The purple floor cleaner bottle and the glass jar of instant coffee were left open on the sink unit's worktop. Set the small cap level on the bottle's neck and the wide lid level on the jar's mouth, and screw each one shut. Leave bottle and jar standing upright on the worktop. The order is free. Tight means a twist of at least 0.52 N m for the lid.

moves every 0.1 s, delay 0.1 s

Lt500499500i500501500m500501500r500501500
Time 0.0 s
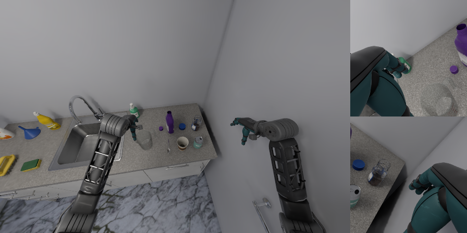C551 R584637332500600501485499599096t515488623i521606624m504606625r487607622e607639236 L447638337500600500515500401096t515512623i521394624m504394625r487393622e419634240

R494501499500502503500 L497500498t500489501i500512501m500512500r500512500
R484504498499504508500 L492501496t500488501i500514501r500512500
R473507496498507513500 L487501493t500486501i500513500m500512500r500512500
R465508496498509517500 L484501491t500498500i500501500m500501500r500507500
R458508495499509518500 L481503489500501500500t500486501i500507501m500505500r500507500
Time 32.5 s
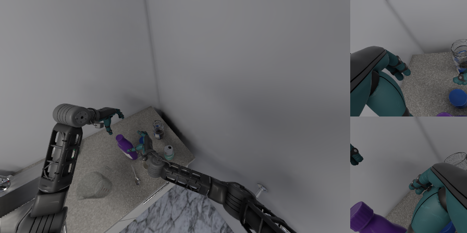C551 R449650326410536525527500596096t515488623i521606624m504606625r488607622e568638255 L431623337500600500478500402088t515505624i524402625m506402625r490460566e408620238

R501501500e486514471
Re490509480
R500501500
hold
R500500500
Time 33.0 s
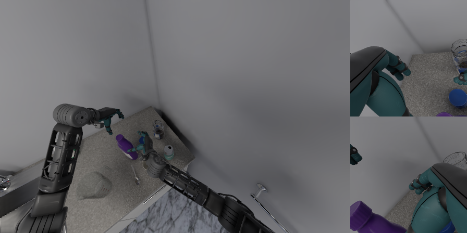C551 R449650326410536525527500596096t515488623i521606624m504606625r488607622e564642247 L431623337500600500478500402088t515505624i524402625m506402625r490460566e408620238

hold
hold
hold
hold
hold
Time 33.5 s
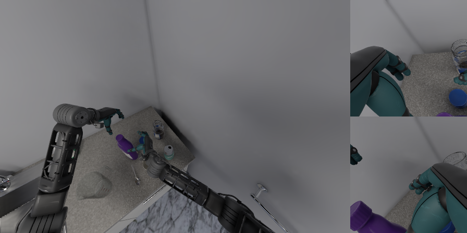C551 R449650326410536525527500596096t515488623i521606624m504606625r488607622e564642247 L431623337500600500478500402088t515505624i524402625m506402625r490460566e408620238

hold
hold
hold
hold
hold
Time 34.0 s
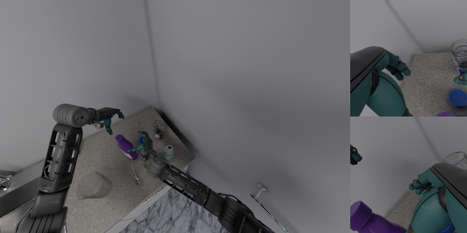C551 R449650326410536525527500596096t515488623i521606624m504606625r488607622e564642247 L431623337500600500478500402088t515505624i524402625m506402625r490460566e408620238

hold
hold
hold
hold
hold
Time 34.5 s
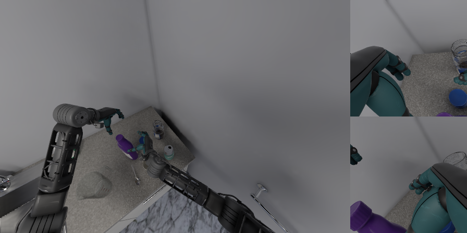C551 R449650326410536525527500596096t515488623i521606624m504606625r488607622e564642247 L431623337500600500478500402088t515505624i524402625m506402625r490460566e408620238

hold
hold
hold
hold
hold
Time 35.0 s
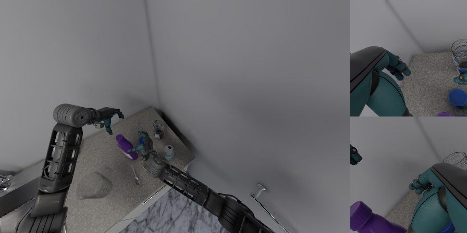C551 R449650326410536525527500596096t515488623i521606624m504606625r488607622e564642247 L431623337500600500478500402088t515505624i524402625m506402625r490460566e408620238

hold
hold
hold
hold
R509496504500503497500 L501501503500494500500
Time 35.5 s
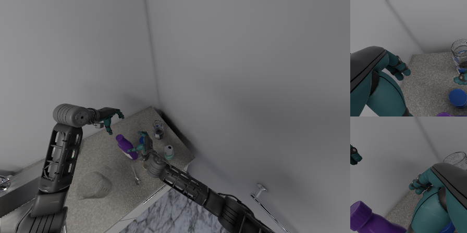C551 R449650326410536525527500596096t515488623i521606624m504606625r488607622e564642247 L431623337500600500478500402088t515505624i524402625m506402625r490460566e408620238

R518492508500508493500 L503502507500488500500
R526488513499512491500 L506502510501484500500
R530485515499514490500 L506503511500480500500
R533482518497514488500 L507505512500477500500
R533480522495512487500e500491518 L509510513500477500500
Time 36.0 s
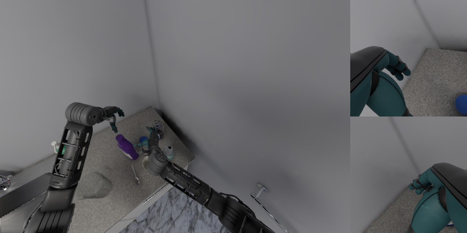C551 R464644334425551542547495588096t515488623i521606624m504606625r488607622e565642248 L434625342500600500511500401088t515505624i524402625m506402625r490460566e414621242

R528477529492505486500e506479538 L510521513500478501500
R522477534489496486500e508472546 L512533511500480501500
R517484537490487489500e515471542 L513541508500485500500
R515497537493480495500e524475533 L513544504500489500500
R517513533498478504500e531486517 L513544503501491500500
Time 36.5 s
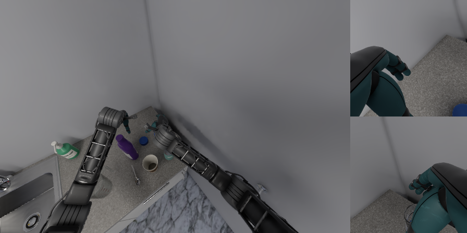C551 R475636352435571525535499594096t515488623i521606624m504606625r488607622e571629268 L440643347500600499543499410088t515505624i524402625m506402625r490460566e424626243

R518524527502480511500e533496503 L513544504501492500500
R517529521503483513500e528498500 L511545503500492500500
R514526518503486513500e522494503 L512544503500493500500e512506498
R511521514502489511500e517490507 L510542503500494500500e506502500
R508517510501492508500e512489509 L508539502500494500500e507502501
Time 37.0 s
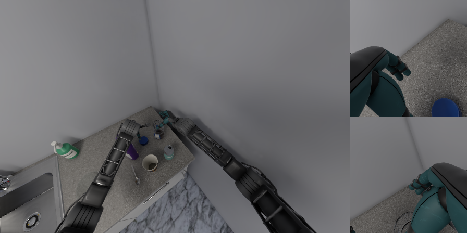C551 R483648363417556504505501600096t515488623i521606624m504606625r488607622e585625271 L447667349500600500555500416088t515505624i524402625m506402625r490460566e431630242

R505510507501496505500 L506535502500495500500
L505531501500497500500
L503525501500498500500
L502519501501498500500
L502510501
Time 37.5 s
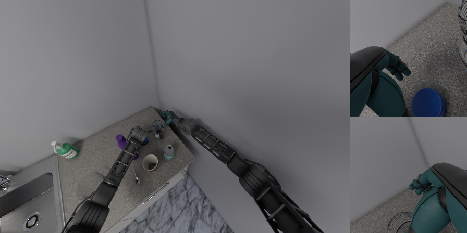C551 R484651364415553502502500600096t515488623i521606624m504606625r488607622e586623273 L449682350500600500560500420088t515505624i524402625m506402625r490460566e436631242

L501503499500500500500
hold
hold
hold
hold
